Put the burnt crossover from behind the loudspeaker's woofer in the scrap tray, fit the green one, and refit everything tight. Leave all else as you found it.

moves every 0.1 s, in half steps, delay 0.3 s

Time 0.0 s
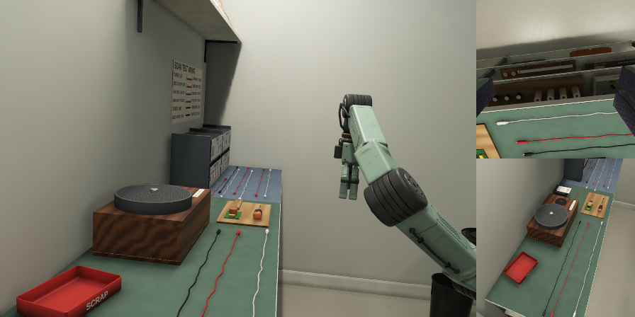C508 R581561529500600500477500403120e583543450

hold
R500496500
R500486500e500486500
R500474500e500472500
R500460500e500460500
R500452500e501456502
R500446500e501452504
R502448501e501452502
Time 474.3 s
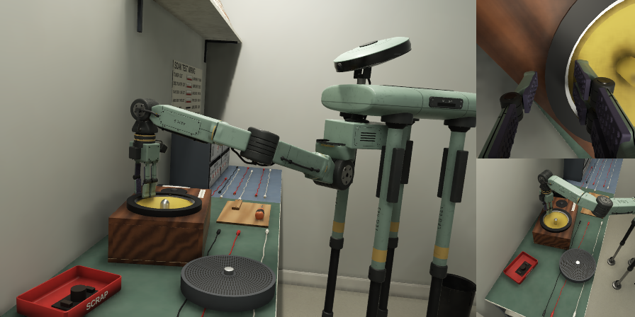C508 R431574552500600500580500441040e517531533

R503482495500502500540
R506466485500506500540
R511470468500512500540
R514492454500518500540
R517504445500520500540
R519506445500520500540
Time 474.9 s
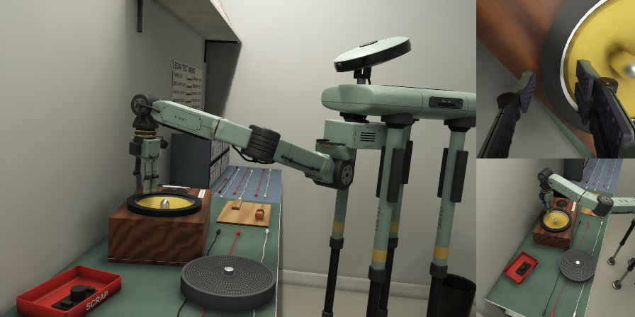C508 R432569549500600500578500437051e518529533

R519506445500520500540
R518506447500520500540
R516506448500520500534
R514504454500518500500
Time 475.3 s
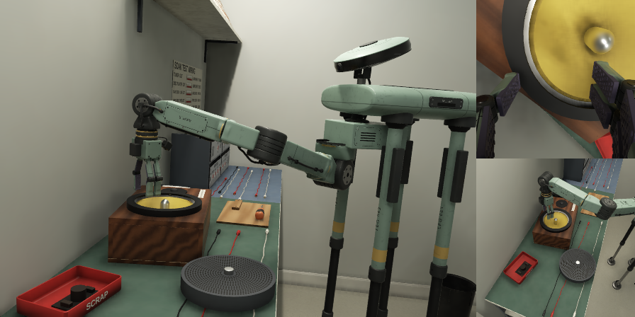C508 R435570539500600500569500428081e522530529

R509504473
R505502489500504500500
R500500500
hold
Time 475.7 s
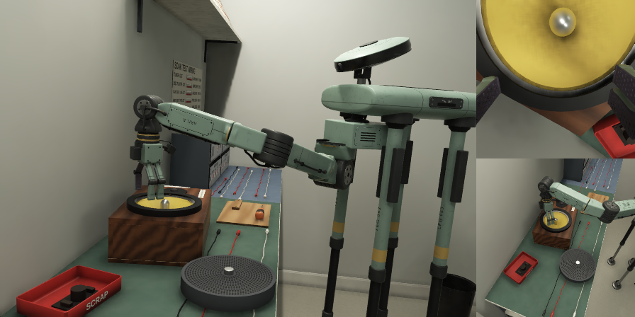C508 R439571529500600500559501419120e526531524

hold
hold
R500522500
R500542500
R500548500
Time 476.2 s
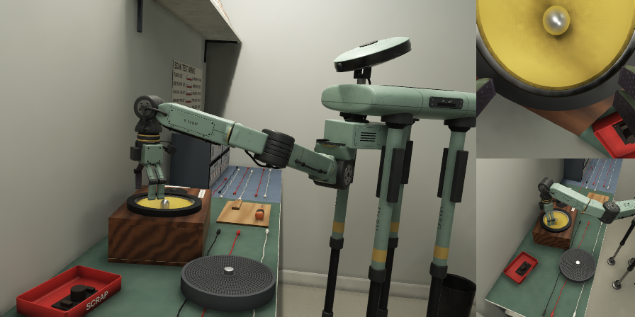C508 R439571529499600500559501419119e526531523

R500540500
R500534500
R500542500
R500544500
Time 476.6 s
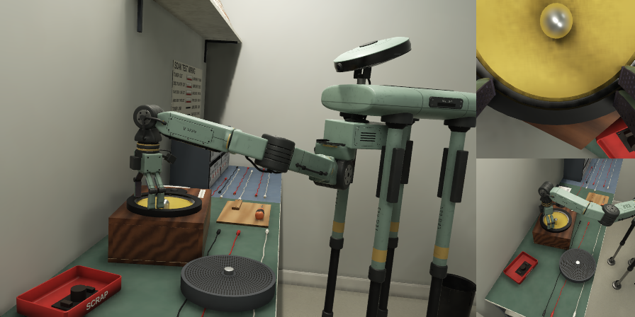C508 R438577529499600500559501419120e527535522

R500542500
R500526500
R500510500
R500492500
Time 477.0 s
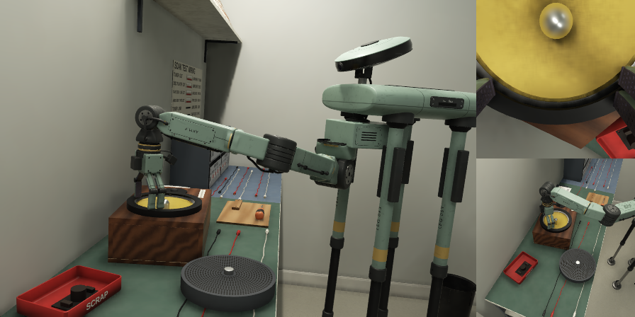C508 R439578529498600499559500419120e527535521

R507480506502496499500
R537476541502474501500
R570482579500452500500
R587494600500440500500
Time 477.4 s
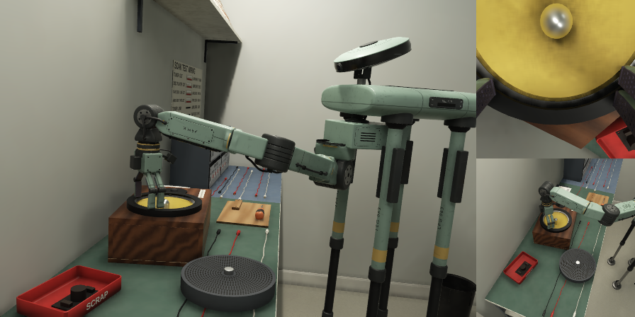C508 R439576530500600500559500419119e527534522

R585504598501440498500
R557514563502460499500
R522518525
R503526503
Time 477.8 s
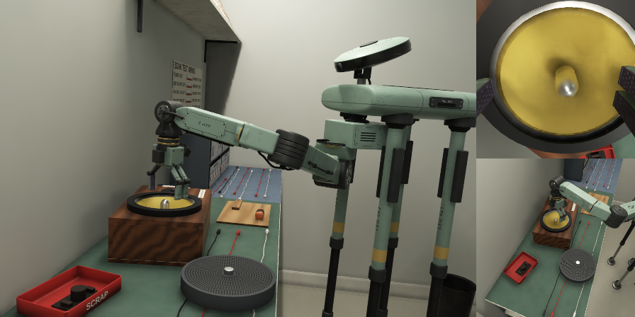C508 R452574545499600499582501443119e535531517

R498532499
R500534500501500498500
R500544500
R500544500
